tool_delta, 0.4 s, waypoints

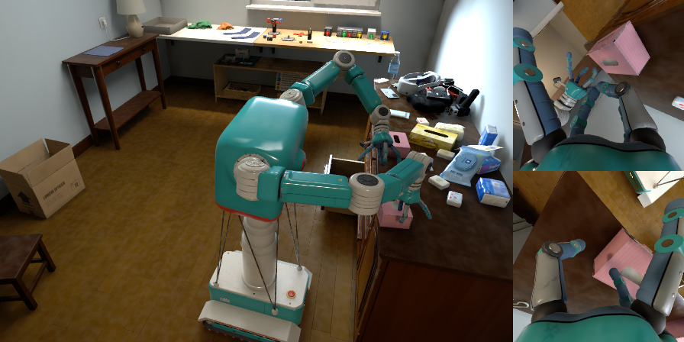R 521 830 905, -2 100 -3, 27 4 96, 54, tips 0 -34 123, 94 0 110, 0 33 123, -93 0 110. L 512 761 1132, -6 57 -82, 4 82 57, 0, tips 0 6 122, 94 0 110, 0 -6 122, -58 0 123. Base. Camera 924, 0 58 82, 100 0 0

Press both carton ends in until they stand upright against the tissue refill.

R503543509500499485499t500500500i500500500m500500500r499500499 L500500500t500499500i499500500m500501499r500500500 B500500500
